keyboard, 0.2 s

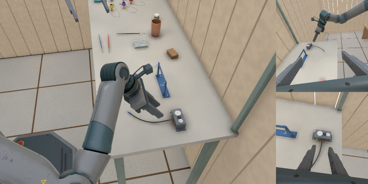R 77 695 514, 56 82 10, 18 0 -98, 40. L -194 514 886, 41 43 -80, -90 6 -43, 128. Camera 1599, 0 76 65, 100 0 0

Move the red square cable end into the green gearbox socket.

R> a5 r11 s1
